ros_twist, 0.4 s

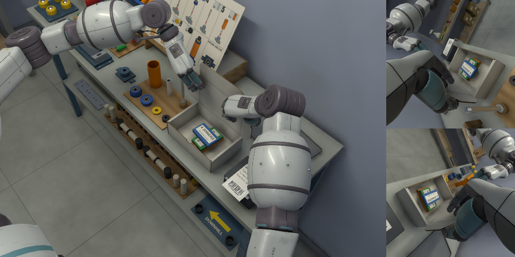R 811 -123 1043, 40 14 -90, -34 94 -1, 38, tips 20 28 153, 30 86 155, 6 86 154. L 810 109 1042, 39 -15 -91, 35 94 0, 38, tips 20 -27 154, 30 -86 154, 6 -86 154. Base. Camera 236 -541 1895, 41 46 -79, 75 -67 0

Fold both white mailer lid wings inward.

right_twist: {linear: {x: -0.018, y: 0.014, z: 0.001}, angular: {x: 0.00, y: 0.01, z: -0.67}}
right_gripper: {position: 0.034}
right_thumb: {thumb_x: 0.004, thumb_y: 0.006, thumb_z: -0.002}
right_index: {index_x: 0.000, index_y: 0.000, index_z: 0.000}
right_middle: {middle_x: -0.002, middle_y: 0.002, middle_z: 0.000}
left_twist: {linear: {x: -0.017, y: -0.012, z: -0.002}, angular: {x: 0.01, y: 0.00, z: 0.67}}
left_gripper: {position: 0.035}
left_thumb: {thumb_x: 0.000, thumb_y: -0.003, thumb_z: -0.001}
left_index: {index_x: 0.000, index_y: 0.000, index_z: 0.000}
left_middle: {middle_x: 0.000, middle_y: 0.000, middle_z: 0.000}
cmd_vel: {linear: {x: 0.000, y: 0.000}, angular: {z: 0.000}}
